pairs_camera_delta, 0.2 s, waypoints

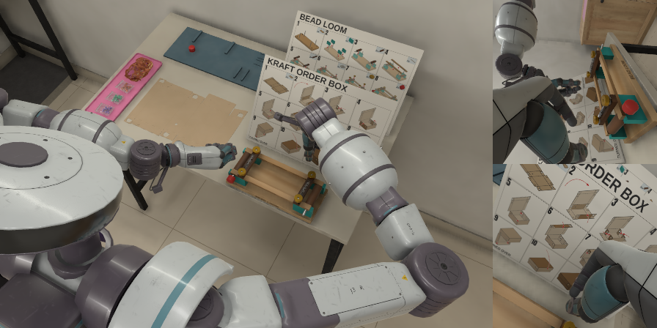R 193 -33 1345, -7 70 71, 48 -60 64, 0, tips 21 45 154, 24 70 155, 9 55 93. L -68 -47 1339, 41 -32 85, -91 -13 39, 19, tips 22 -30 153, 22 -86 154, 9 -53 87. Base. Camera 2068, -5 -53 -85

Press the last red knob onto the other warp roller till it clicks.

R: position x=+52 y=+22 z=-14 rotation rx=+0.0 ry=+0.4 rz=+0.8 thumb thumb_x=+0 thumb_y=+0 thumb_z=+0 index index_x=+0 index_y=+0 index_z=+0 middle middle_x=+0 middle_y=+0 middle_z=+0 | L: position x=-30 y=-101 z=+65 rotation rx=-16.4 ry=+0.3 rz=-19.6 grip=-1 thumb thumb_x=+0 thumb_y=-1 thumb_z=+0 index index_x=+0 index_y=+0 index_z=+0 middle middle_x=+0 middle_y=+0 middle_z=+5 | base forward=-1 left=+0 turn_left=+0.0
